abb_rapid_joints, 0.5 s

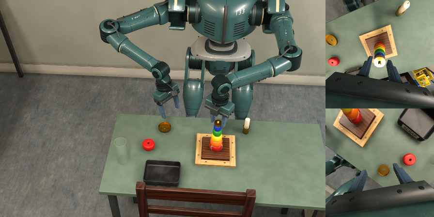R joints 87 62 -102 120 -101 64 9, 412 -215 145, 15 19 -97, 77 -64 0, 74. L joints 90 8 -95 73 -88 86 -147, 506 -6 194, 0 1 -100, 52 86 1, 41. Torso joints 391. Base. Camera 1668 -62 1464, -69 -10 -72, -11 99 -3
T_ROB_R: MoveAbsJ [86.6,62.2,-101.8,119.9,-101.1,64.0,9.5], vmax, fine, tool0;
T_ROB_R: g_MoveTo 74.0;
T_ROB_L: MoveAbsJ [90.3,8.2,-95.1,72.9,-88.5,85.6,-146.6], vmax, fine, tool0;
T_ROB_L: g_MoveTo 40.5;
Set_torso [391.4];
Set_base [0.0,0.0,0.0];

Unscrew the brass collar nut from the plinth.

T_ROB_R: MoveAbsJ [86.4,62.1,-101.9,119.8,-101.3,63.9,9.5], vmax, fine, tool0;
T_ROB_L: MoveAbsJ [91.0,8.0,-96.5,72.8,-87.5,84.7,-111.3], vmax, fine, tool0;
T_ROB_L: g_MoveTo 23.5;
Set_torso [392.5];
Set_base [0.0,-0.2,0.0];
